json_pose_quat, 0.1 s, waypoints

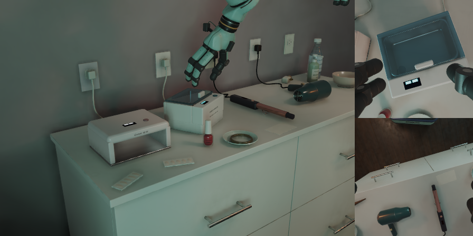R 532 27 418, 0 0 -100, 0 100 0, 152, tips 0 -92 177, 15 90 178, -15 90 178. L 727 454 180, 32 31 -90, 53 -84 -10, 87, tips 0 57 176, 15 -52 178, -15 -52 178. Camera -333 818 457, 91 -23 -35, -26 -97 -3
{"right": {"position": [0.532, 0.027, 0.418], "rotation": [0.000, 0.001, 1.000, 0.000], "gripper": 0.152, "thumb": [0.000, -0.092, 0.177], "index": [0.015, 0.090, 0.178], "middle": [-0.015, 0.090, 0.178]}, "left": {"position": [0.727, 0.454, 0.180], "rotation": [0.110, -0.939, -0.259, -0.198], "gripper": 0.087, "thumb": [0.000, 0.057, 0.176], "index": [0.015, -0.052, 0.178], "middle": [-0.015, -0.052, 0.178]}}

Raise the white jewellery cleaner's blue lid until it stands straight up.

{"right": {"position": [0.531, 0.027, 0.419]}, "left": {"position": [0.745, 0.447, 0.164], "rotation": [0.118, -0.929, -0.275, -0.217], "gripper": 0.082, "thumb": [0.000, 0.055, 0.176], "index": [0.015, -0.053, 0.178], "middle": [-0.015, -0.053, 0.178]}}
